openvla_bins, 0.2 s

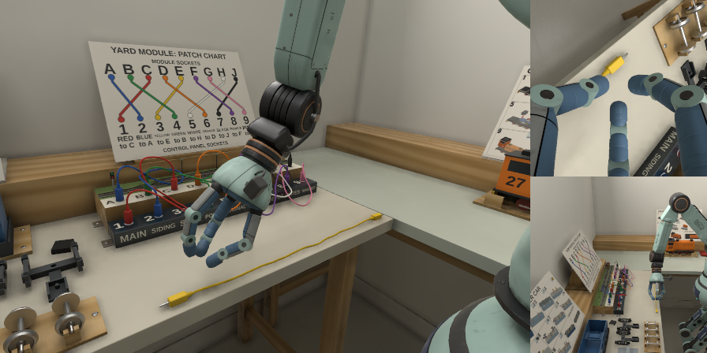R -91 109 454, -52 85 -10, -83 -47 31, 21, tips 0 -19 146, 16 9 147, -16 9 147. Base. Camera 326, 4 -94 -33

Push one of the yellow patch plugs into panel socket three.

128 129 128 128 128 128 38 128 128 128 128 128 128 128 128 128 128 128 128
